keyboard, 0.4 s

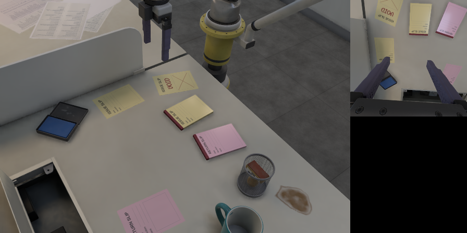R -27 522 717, 0 100 0, 56 0 -83, 80. Camera 801, 4 74 67, 100 -5 0

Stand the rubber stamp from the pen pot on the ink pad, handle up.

> d8 f4 s6 q2
